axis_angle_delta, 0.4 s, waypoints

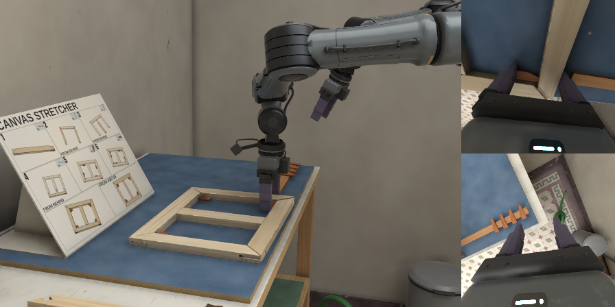R 578 -210 181, 43 3 -90, 8 -100 0, 60. L 494 216 26, 0 0 -100, 33 -94 0, 84. Base. Camera -166 1288 460, 57 -78 -24, -81 -59 1

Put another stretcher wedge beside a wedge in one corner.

right position: 0.0 0.0 0.0; rotation: 0.10 0.27 0.96 0.9
left position: 0.0 0.0 0.0; rotation: 0.23 0.12 -0.97 0.5; gripper: 7.4
base: 0.0 0.0 0.0
